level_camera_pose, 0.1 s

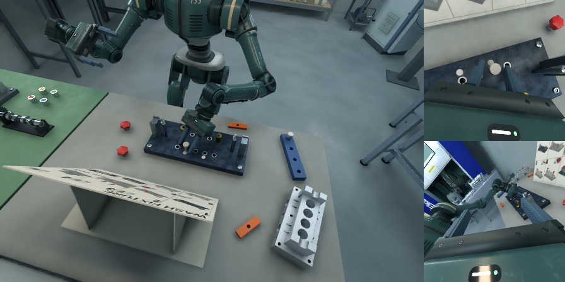R -336 349 661, 93 7 -36, -35 43 -83, 110. L -59 574 433, -43 79 -44, -73 0 69, 42. Base. Camera 618, 4 78 62, 100 -6 0
R416587415593507464465543417110 L485644358457579456427500569042 B500500500

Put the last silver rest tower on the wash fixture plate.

L490637361459579455426500567042
